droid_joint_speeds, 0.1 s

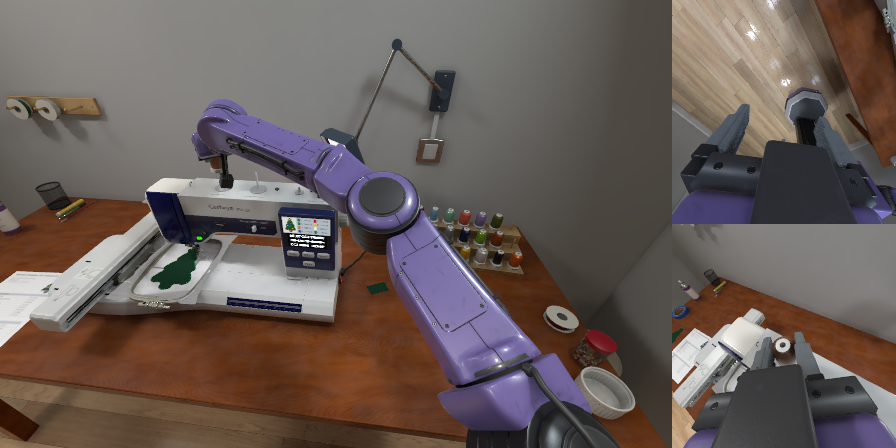R joints 114 17 66 39 -79 -53 49, 832 -236 407, 85 -8 -53, -9 -100 0, 31. L joints 152 1 -25 47 62 -135 30, 528 363 511, 0 0 -100, 0 -100 0, 94. Torso joints 692. Camera 119 -54 675, 64 -50 -58, -62 -79 0

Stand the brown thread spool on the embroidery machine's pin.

[-0.01, 0.13, -0.19, 0.32, -0.18, 0.19, 0.26, 0.73, 0.02, 0.00, 0.00, 0.02, -0.01, 0.01, -0.01, 0.00, -0.001]
